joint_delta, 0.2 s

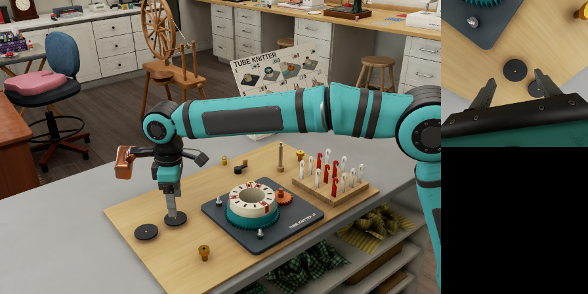R joints -34 15 85 0 81 -16, 679 417 71, -1 0 -100, -76 65 0, 78. Camera -82 839 674, 71 -54 -46, -62 -78 -5

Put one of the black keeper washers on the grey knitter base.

R499504517500478509500
